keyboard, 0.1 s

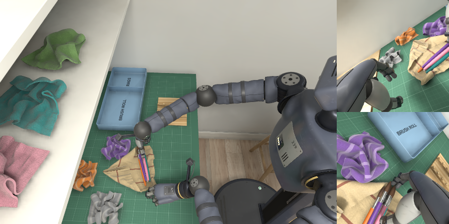R -129 1025 595, 7 96 -28, -23 29 93, 76, tips 15 2 124, 24 92 125, 7 92 125, -10 40 66, -22 39 60. L -40 987 355, -26 96 7, 96 26 4, 43, tips 15 -18 125, 24 -76 125, 6 -76 125, -10 -40 66, -22 -39 60. Base. Camera 1840, 0 78 63, 100 0 0

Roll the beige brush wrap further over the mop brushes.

R> s2
